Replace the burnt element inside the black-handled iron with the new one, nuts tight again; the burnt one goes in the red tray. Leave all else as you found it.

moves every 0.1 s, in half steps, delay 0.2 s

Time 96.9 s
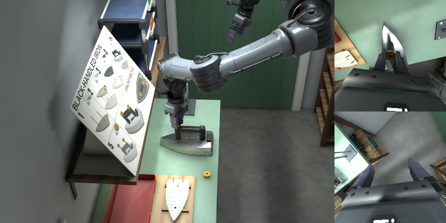C541 R560789708473596503555513583094e612673757 L491812589500600500547500588025e518706532

L498500501501380502500
L498500501501382502500
L498500501500382500500
L498500501500382500500
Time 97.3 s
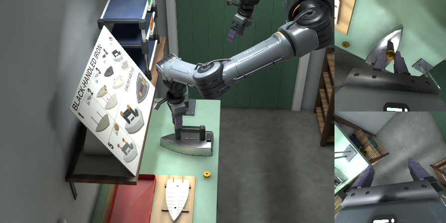C541 R560789708473596503555513583094e612673757 L491812589500600500460500591025e520711530

L500500500501382502500
L499500498500382500500e503506498
L499500498500382500500e499496498
L500500500500382500500e499496498
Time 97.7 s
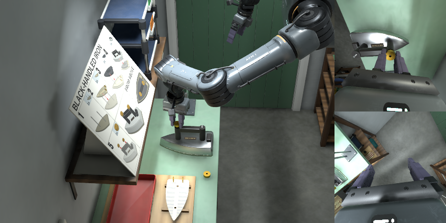C541 R560789708473596503555513583094e612673757 L491812589500600500403500525025e523718529

L500500500500382500500e500498500
L500500500500382500500e499496498
L500500500500380500500e502502499
L500500500500380500500e502502496
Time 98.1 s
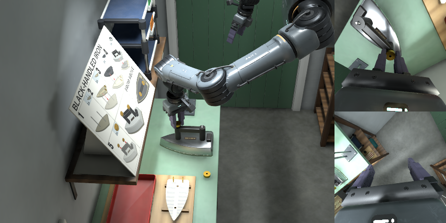C541 R560789708473596503555513583094e612673757 L490812589500600500420500441025e523717529

L500500500500390500511e502502499
L500500500500432500500
L500500500500476500500
hold
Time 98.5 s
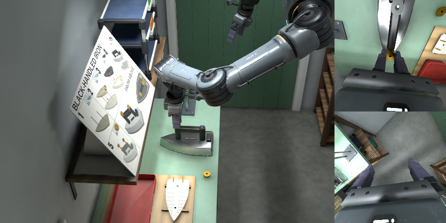C541 R560789708473596503555513583094e612673757 L490812589500600500489500401025e523717529

hold
hold
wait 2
L500500500500550500500
L500500500500600500500
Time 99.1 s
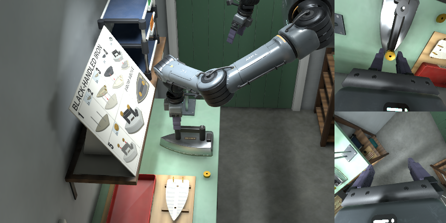C541 R560789708473596503555513583094e612673757 L490812589500600500494500400036e523718529

L500498500500616500500e487470501
L500500500500618500500
L498500501500618500500
L500500500500618500500
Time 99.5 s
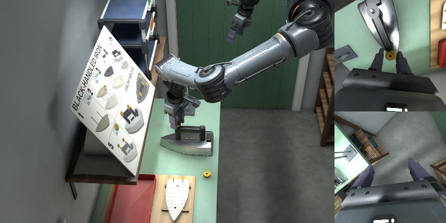C541 R560789708473596503555513583094e612673757 L490811589500600500431500428036e522714530

L500498500500618500500e488468507
L500500500500618500500
L500500500500618500500
L502500499500618500500e487466513
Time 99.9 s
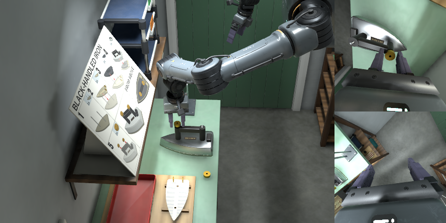C541 R560789708473596503555513583094e612673757 L490811589500600500400500510036e519708531

L500500500500618500500
L498500501500618500500
L500500500500618500500
L500498500500618500500e490464521
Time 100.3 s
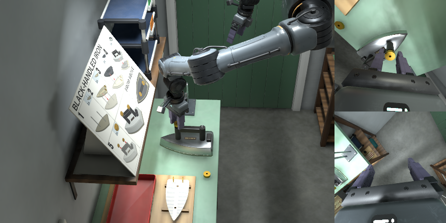C541 R560789708473596503555513583094e612673757 L490812589500600500445500584036e516701534

L500500500500618500500
L500500500500618500500
L502500499500618500500
L500498500500618500500e497478514
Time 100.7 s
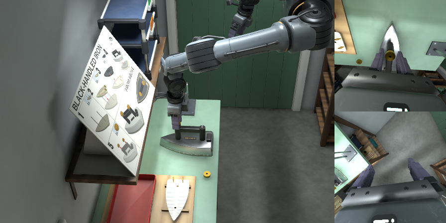C541 R560789708473596503555513583094e612673757 L490812589500600500531500595036e514694538

L500500500500618500500e499494506
L500502500500618500500e501506497
L500500500500618500500e501502497
L500500500500618500500e500498500
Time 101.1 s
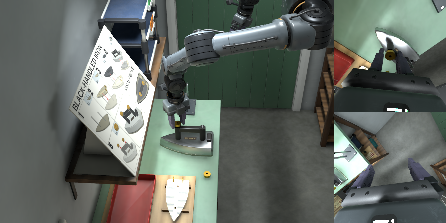C541 R560789708473596503555513583094e612673757 L490812589500600500594500534036e514690541

L500500500500618500500e499496503
L500500500500610500464
L500498500500568500500
L500498500500524500500
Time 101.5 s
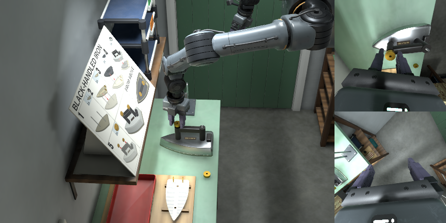C541 R560789708473596503555513583094e612673757 L491812589500600500586500449036e514690541

hold
hold
hold
L500502500500492500500e502512492
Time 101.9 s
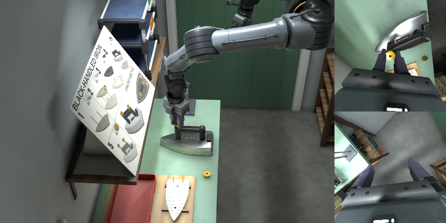C541 R560789708473596503555513583094e612673757 L490811589500600500574500432025e513687543

L500502500500450500500e507538470
L498500501500406500500e513560456
L500500500500386500500
L500500500502380499500
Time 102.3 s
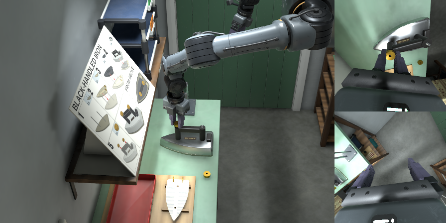C541 R560789708473596503555513583094e612673757 L490811589500600500588500453025e514691540

L500500500502380499500
L500500500500382500500
L500500500500382500500
L500500500500382500500
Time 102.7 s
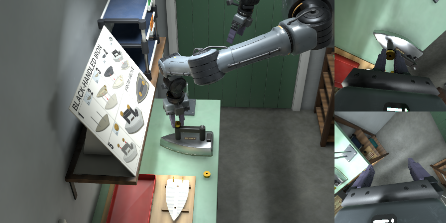C541 R560789708473596503555513583094e612673757 L490811589500600500592500540025e516701534

L500500500500382500500e509524492
L500500500500380500500
L500500500500382500500e508522495
L500500500500382500500
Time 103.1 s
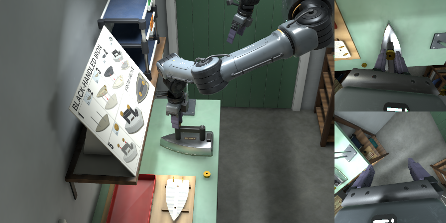C541 R560789708473596503555513583094e612673757 L491811589500600500526500597025e519708531

L500500500500382500500
L500500500500382500500
L500500500500382500500
L500500500500382500500e508516497
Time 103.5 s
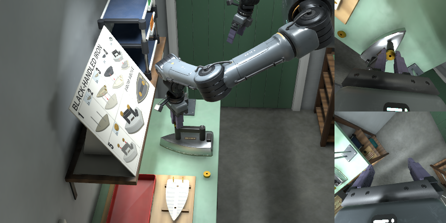C541 R560789708473596503555513583094e612673757 L491811589500600500441500580025e521713530

L500500500500382500500e502504499
L500500500500380500500e502502499
L500500500500380500500e498496501
L500500500500390500500e501498497
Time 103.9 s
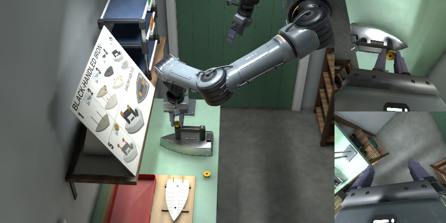C541 R560789708473596503555513583094e612673757 L490811589500600500400500503025e523717529

L498496501500432500500
L500494500500476500500e496490498
L500494500
hold
